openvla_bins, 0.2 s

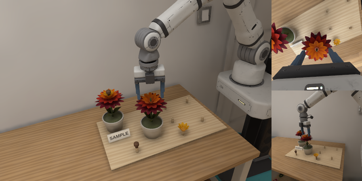R 58 19 782, 8 85 53, 100 -7 -4, 81. Camera 1449, -8 -85 -53

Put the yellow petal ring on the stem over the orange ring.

127 120 123 128 128 128 188
